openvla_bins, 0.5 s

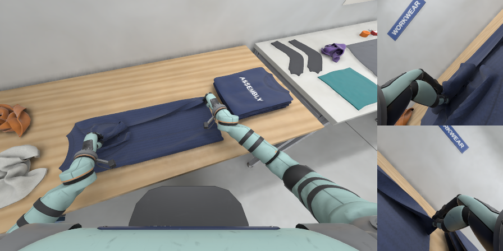R 83 -127 697, -21 -15 96, -23 -95 -20, 0, tips 12 34 104, 19 42 106, 4 40 106. L -367 57 582, -17 1 99, 26 96 3, 0, tips 12 -30 105, 18 -42 105, 4 -40 106. Base. Head 0 53. Camera 1375, 0 -52 -85

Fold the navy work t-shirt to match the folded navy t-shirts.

128 129 128 128 128 128 0 128 128 128 128 128 128 128 128 128 127 128 129 128 128 128 1 128 128 128 128 128 128 128 128 128 128 128 128 128 128
